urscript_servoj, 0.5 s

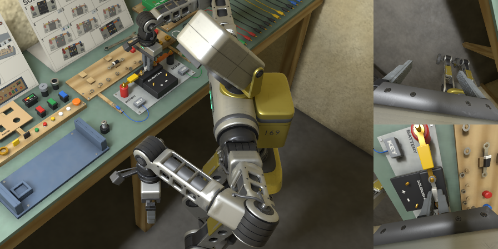R joints 78 95 -84 124 -92 85 -15, 305 -393 932, 0 0 -100, 70 -71 0, 11. L joints 1 115 23 125 -56 93 -139, 293 312 1115, 0 0 -100, 0 -100 0, 110. Torso joints 411. Base. Camera 277 1031 2279, -6 -64 -76, -100 5 4
servoj([1.3695, 1.6497, -1.4677, 2.1716, -1.6102, 1.4791, -0.2569]) # right
rq_move(230) # right
servoj([0.0204, 2.0082, 0.3935, 2.1901, -0.9785, 1.6227, -2.4215]) # left
rq_move(0) # left
set_torso([0.411])
set_base([0.000, 0.000, 0.0000])

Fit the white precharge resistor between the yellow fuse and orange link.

servoj([1.3690, 1.6500, -1.4676, 2.1722, -1.6112, 1.4784, -0.2564]) # right
rq_move(204) # right
